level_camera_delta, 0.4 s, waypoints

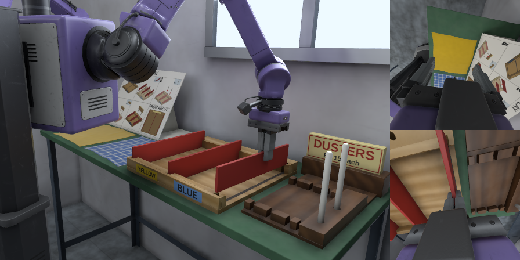R 192 271 799, -2 100 -2, 70 0 -71, 7. L -485 99 1374, 0 100 0, 73 0 68, 94. Base. Camera 349, 0 25 97, 100 -2 0

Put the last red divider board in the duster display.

R500510500501500500493 L500499500499501500500 B500500500
